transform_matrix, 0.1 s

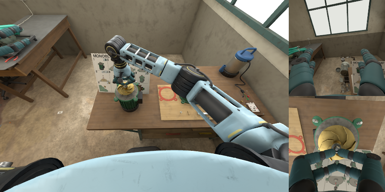R 499 79 235, 0 0 -100, 2 100 0, 3, tips 19 -10 109, 19 9 109, -19 6 107, -19 -6 107. L 478 426 527, 100 4 -7, 3 -99 -14, 112, tips 19 66 131, 19 -66 131, -19 -66 131, -19 66 131. Base. Camera 124 -4 675, 53 -4 -85, -8 -100 0
right matrix: -1.000 0.017 -0.002 0.499 0.017 1.000 0.003 0.079 0.002 0.003 -1.000 0.235; gripper: 0.003; thumb: 0.019 -0.010 0.109; index: 0.019 0.009 0.109; middle: -0.019 0.006 0.107; ring: -0.019 -0.006 0.107
left matrix: 0.077 0.031 0.997 0.478 -0.136 -0.990 0.041 0.426 0.988 -0.139 -0.072 0.527; gripper: 0.112; thumb: 0.019 0.066 0.131; index: 0.019 -0.066 0.131; middle: -0.019 -0.066 0.131; ring: -0.019 0.066 0.131
base: 0.000 0.000 0.000

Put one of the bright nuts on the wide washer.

right matrix: -1.000 0.013 -0.002 0.497 0.013 1.000 0.003 0.080 0.002 0.003 -1.000 0.235; gripper: 0.000; thumb: 0.019 -0.004 0.105; index: 0.019 0.002 0.103; middle: -0.019 0.001 0.104; ring: -0.019 -0.001 0.104
left matrix: 0.077 0.031 0.997 0.477 -0.136 -0.990 0.041 0.426 0.988 -0.139 -0.072 0.527
